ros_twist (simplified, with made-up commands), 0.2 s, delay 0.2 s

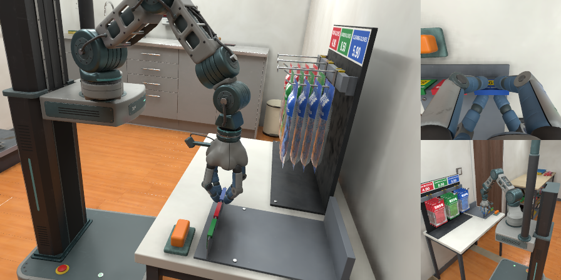R 514 -301 57, 1 0 -100, 77 63 0, 21, tips 0 -19 158, 20 0 157, 0 21 158, -19 0 158. Base. Camera 525 -979 489, -8 92 -38, 99 11 7

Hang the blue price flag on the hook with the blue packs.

twist: {linear: {x: 0.000, y: 0.000, z: 0.000}, angular: {x: 0.00, y: 0.00, z: 0.00}}
gripper: {position: 0.002}
thumb: {thumb_x: 0.000, thumb_y: 0.029, thumb_z: -0.012}
index: {index_x: -0.046, index_y: 0.000, index_z: -0.019}
middle: {middle_x: 0.000, middle_y: -0.025, middle_z: -0.022}
ring: {ring_x: 0.055, ring_y: 0.000, ring_z: -0.025}
cmd_vel: {linear: {x: 0.000, y: 0.000}, angular: {z: 0.00}}
